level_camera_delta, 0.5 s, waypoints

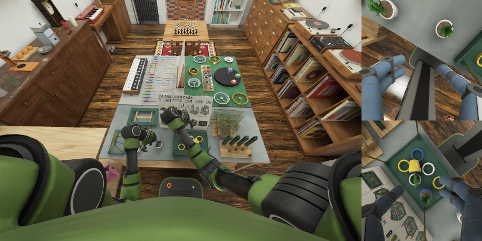R 48 732 349, 29 93 -21, -58 0 -82, 60, tips 0 -39 145, 12 37 147, -12 38 146. L -196 770 251, -8 99 -13, 92 12 38, 55, tips 0 37 145, 12 -36 146, -12 -35 146. Base. Camera 950, 0 86 51, 100 0 0

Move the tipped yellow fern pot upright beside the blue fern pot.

R498500501500500500501t500500500i500500500m500500500 L498501501500500500501t500500500i500500500m500500500 B500437500
